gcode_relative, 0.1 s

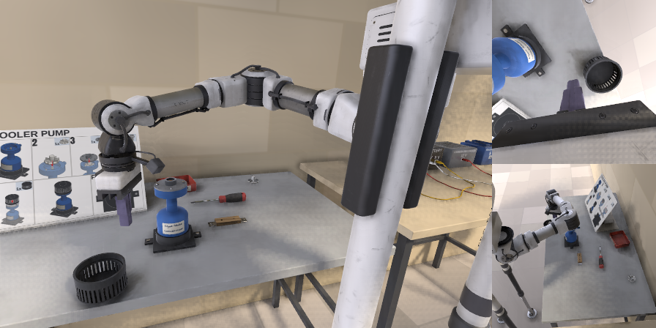R 488 453 135, -1 -1 -100, -94 34 0, 0. Base. Camera -93 407 441, 88 -36 -31, -36 -93 4

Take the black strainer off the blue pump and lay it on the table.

G91 G1 X-9.7 Y6.4 Z-1.3 A-3.2 B0.7 C5.5 S40.0
